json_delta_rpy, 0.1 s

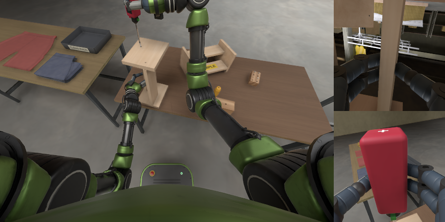R 672 127 516, 58 80 -16, 81 -59 -1, 35, tips 0 -27 145, 12 26 146, -12 26 146. L 660 137 168, 88 -47 0, 47 88 0, 12, tips 0 14 144, 12 -16 146, -12 -16 145. Base. Head 0 60. Camera 101 1 700, 49 0 -87, 0 -100 0

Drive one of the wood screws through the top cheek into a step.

{"right": {"position": {"x": 0.5, "y": 0.1, "z": -2.4}, "rotation": {"roll": -0.3, "pitch": 0.1, "yaw": 0.0}, "grip": 0.16}, "left": {"position": {"x": 0.0, "y": 0.2, "z": -0.3}, "grip": 0.00}}
